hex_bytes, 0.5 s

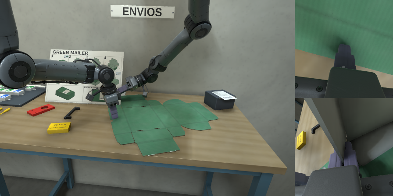R -157 372 960, -87 44 -23, 2 49 87, 7. L -141 418 780, 16 98 8, 40 1 -91, 0. Base. Camera 435, 1 38 92, 100 -3 0

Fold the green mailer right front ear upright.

8718A48018437C17CFFF18017FD813800800800FD4800800800
